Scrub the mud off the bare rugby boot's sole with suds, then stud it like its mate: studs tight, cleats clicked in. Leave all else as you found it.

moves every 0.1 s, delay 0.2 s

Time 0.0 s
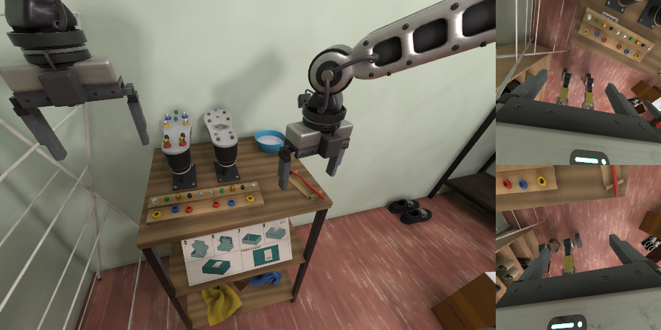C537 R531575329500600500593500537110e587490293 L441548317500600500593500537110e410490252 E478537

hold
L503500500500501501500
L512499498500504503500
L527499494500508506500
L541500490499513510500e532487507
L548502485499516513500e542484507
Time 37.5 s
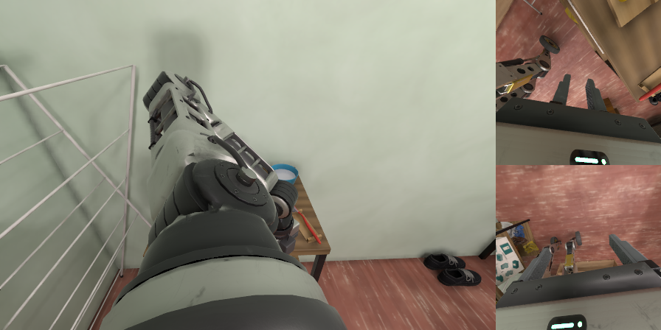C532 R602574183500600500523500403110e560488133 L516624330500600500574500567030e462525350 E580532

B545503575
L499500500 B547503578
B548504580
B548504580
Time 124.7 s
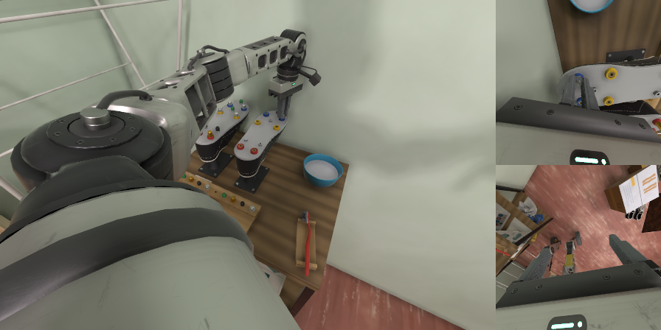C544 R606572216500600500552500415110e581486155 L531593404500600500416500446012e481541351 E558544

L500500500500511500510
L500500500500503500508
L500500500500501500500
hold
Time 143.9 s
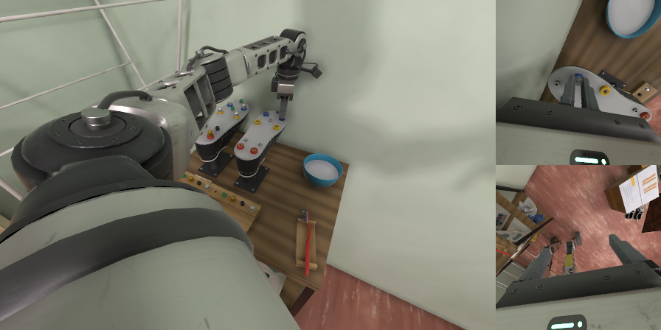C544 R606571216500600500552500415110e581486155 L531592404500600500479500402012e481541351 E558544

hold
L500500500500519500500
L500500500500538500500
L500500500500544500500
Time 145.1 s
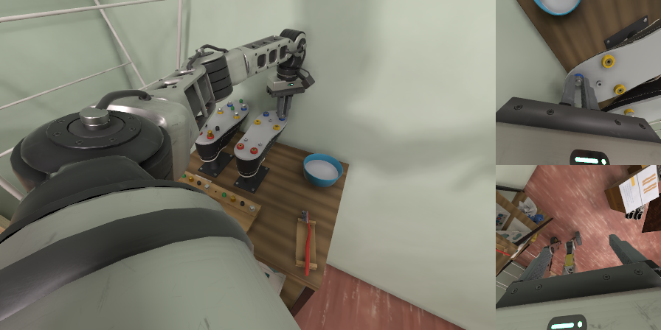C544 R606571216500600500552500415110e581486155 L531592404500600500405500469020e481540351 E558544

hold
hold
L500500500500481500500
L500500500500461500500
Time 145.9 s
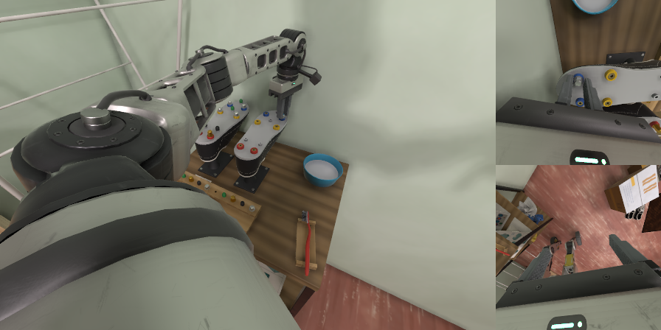C544 R606571216500600500552500415110e581486155 L531592404500600500449500414020e481541351 E558544

L500500500500473500500
hold
hold
L500500500500500500480
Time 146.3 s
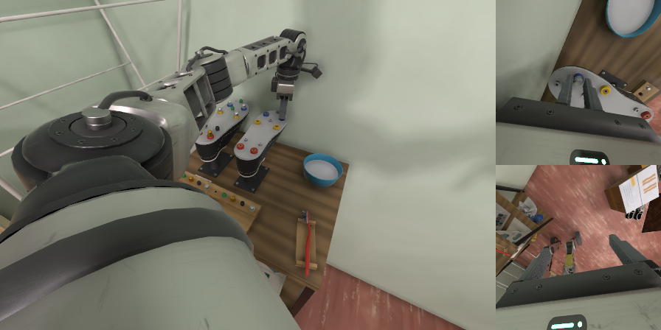C544 R606571216500600500552500415110e581486155 L531593404500600500479500402020e481541351 E558544

hold
hold
hold
hold
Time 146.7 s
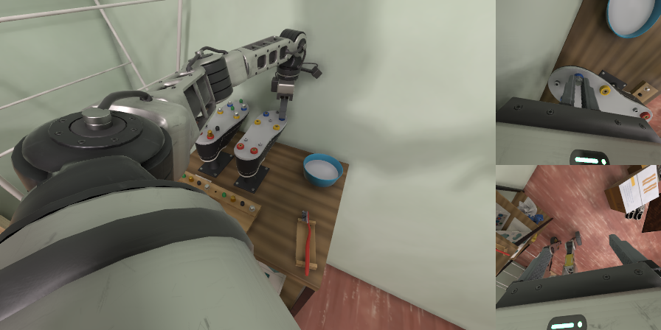C544 R606571216500600500552500415110e581486155 L531593404500600500479500402012e481541351 E558544

hold
L500500500500523500500
L500500500500545500500
L500500500500553500500
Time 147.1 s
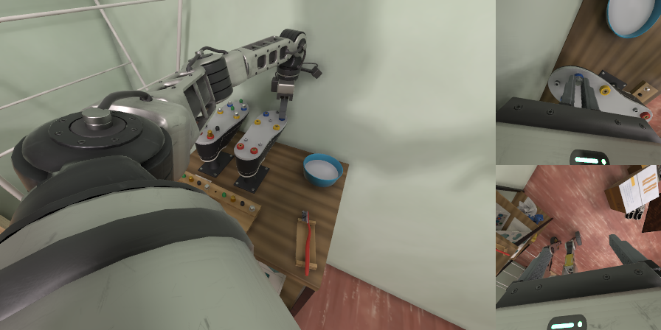C544 R606571216500600500552500415110e581486155 L531593404500600500457500410012e481541351 E558544

L500500500500550500500
L500500500500532500500
hold
hold
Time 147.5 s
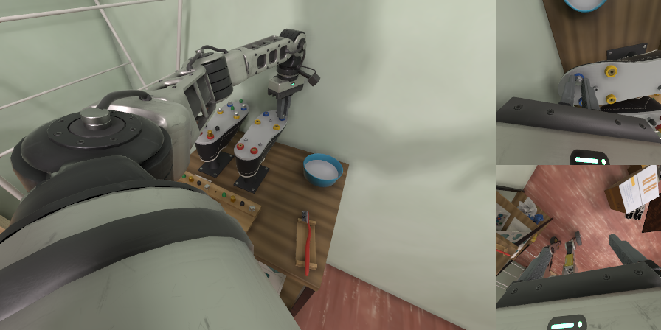C544 R606571216500600500552500415110e581486155 L531593404500600500415500447014e481541351 E558544

L500500500500501500500
hold
L500500500500501500510
L500500500500501500506
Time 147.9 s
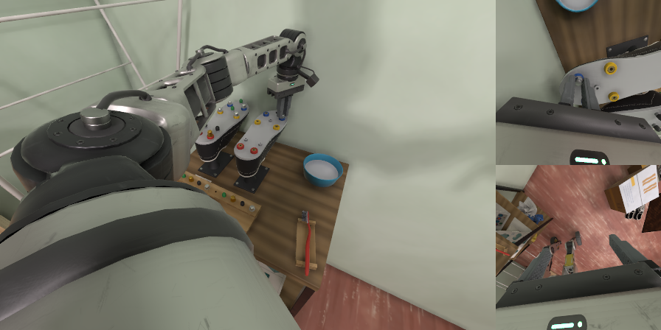C544 R606571216500600500552500415110e581486155 L531593404500600500415500447014e481541351 E558544

hold
hold
L500499500
L500493500
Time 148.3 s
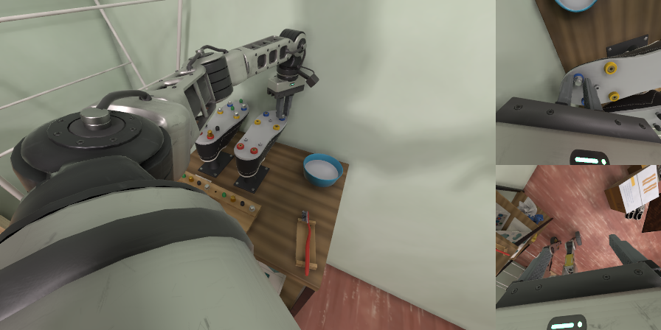C544 R606571216500600500552500415110e581486155 L531593404500600500415500448020e481541351 E558544

L499486500500502500500
L496479497500515500500
L491475493500530500500e483487502
L481481485500538500500e467490502
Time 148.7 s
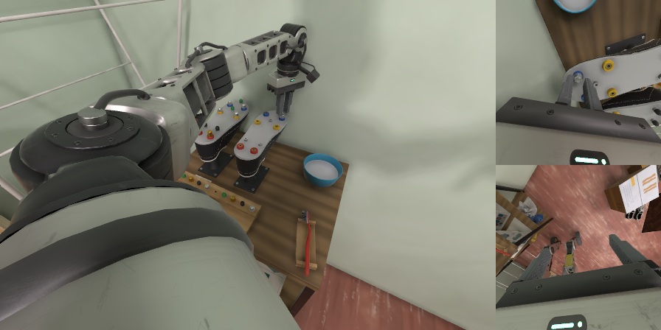C544 R606571216500600500552500415110e581486155 L529585403500600500407500462020e480539352 E558544

L472490478500540500500e454497499
L468497475500541500500
L468500474500542500500
L467502474500542500500
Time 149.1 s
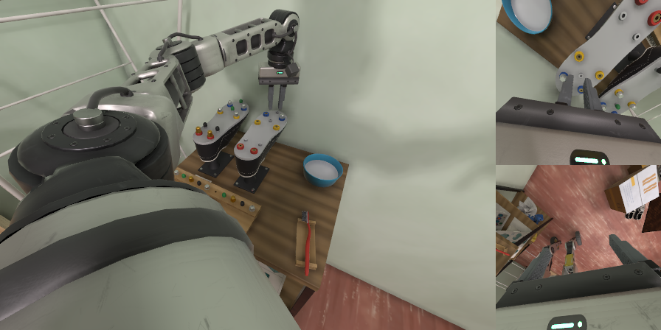C544 R606571216500600500552500415110e581486155 L519581395500600501401500515020e462536352 E558544

L467503474499541500500
L467504474499541500500
L468506475500542500500
L468507475500542500500
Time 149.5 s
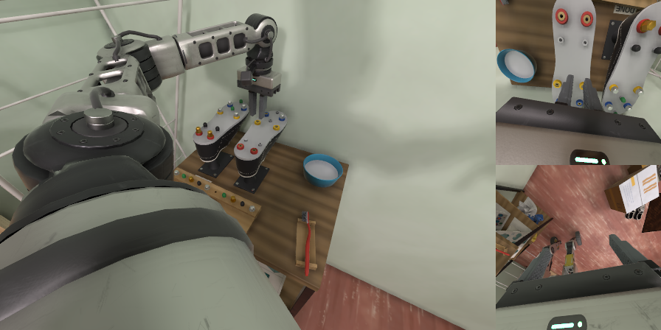C544 R606572216500600500552500415110e581486155 L503583382500600501435500576020e442534346 E558544

L468509475499542501500
L469511475499542501500
L470514476499541500500e471491477
L470516477500541500500e472492475
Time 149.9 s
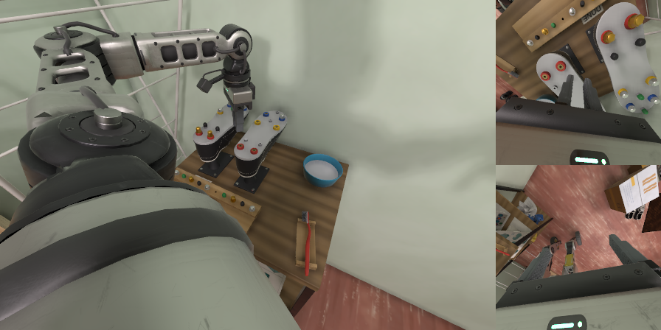C544 R606572216500600500552500415110e581486155 L490587373500600500486500599020e427528337 E558544

L471519478500542500500e476491476
L473523479500542500500e482492479
L476527480499542500500
L479531483499542500500
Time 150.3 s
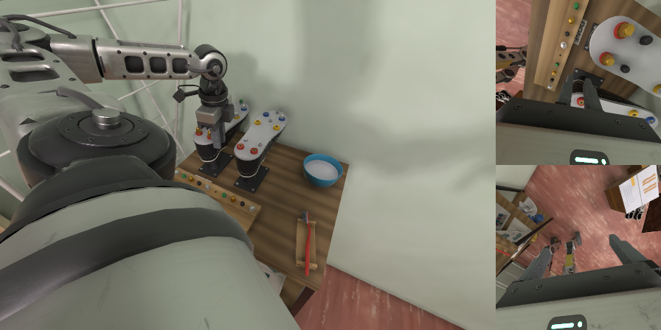C544 R606572216500600500552500415110e581486155 L476597362500600500554499584020e417524327 E558544

L482534486500542500500
L486536490500542500500
L490538493500541500500
L494535496500536500500e506506509
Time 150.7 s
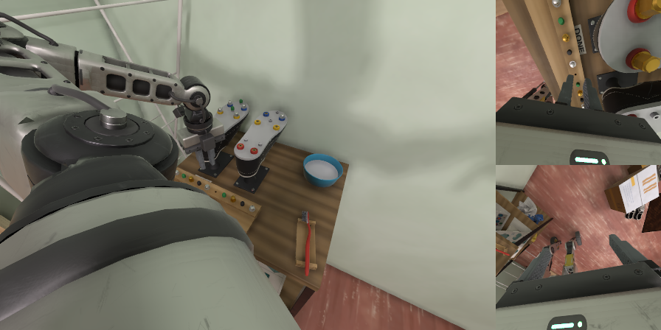C544 R606571216500600500552500415110e581486155 L469612356500600500594500535020e414522324 E558544

L497529497500530500500
L500516499501518500500
L500505500
L500500500
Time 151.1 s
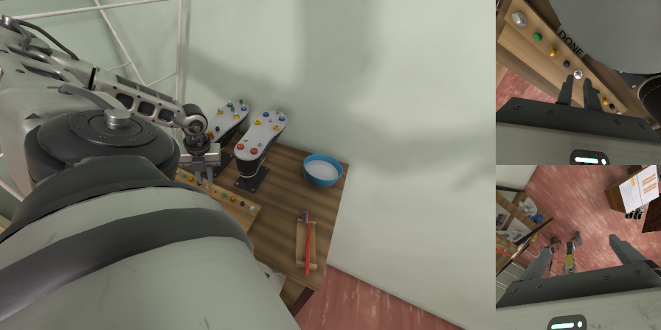C544 R606572216500600500552500415110e581486155 L468623355500600500600500500020e417524327 E558544

hold
hold
hold
hold
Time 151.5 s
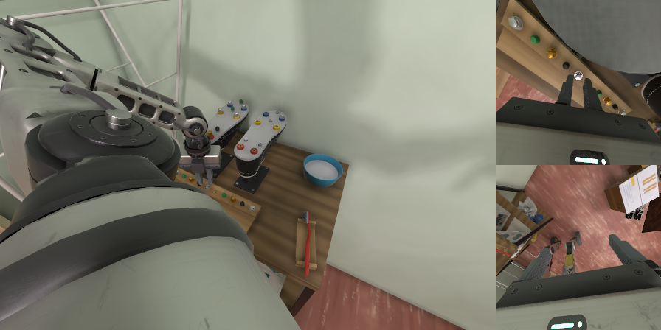C544 R606572216500600500552500415110e581486155 L467623355500600500600500500020e417524328 E558544

L500508500
L500515500
L500514500
L500509500
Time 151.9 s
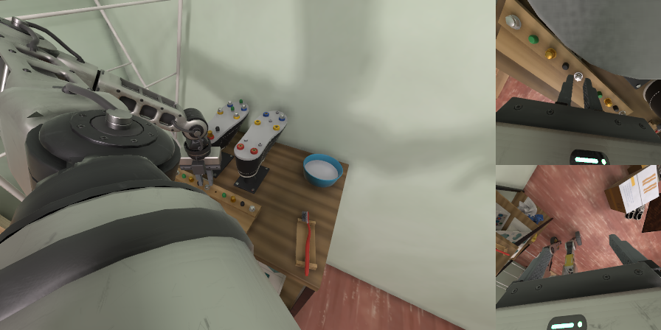C544 R606572216500600500552500415110e581486155 L468627355500600500600500500020e418525329 E558544

L500505500
hold
hold
L500500500500500500480
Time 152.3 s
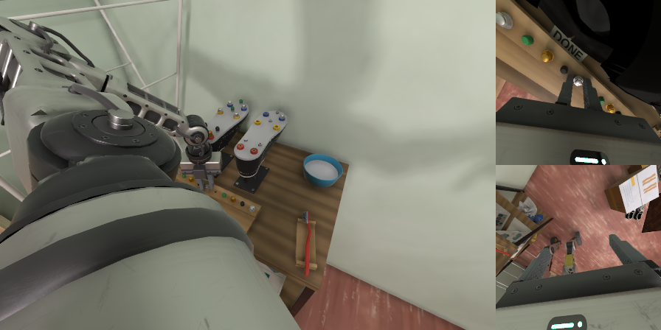C544 R606572216500600500552500415110e581486155 L468629355500600500600500500020e420525331 E558544

hold
hold
hold
hold
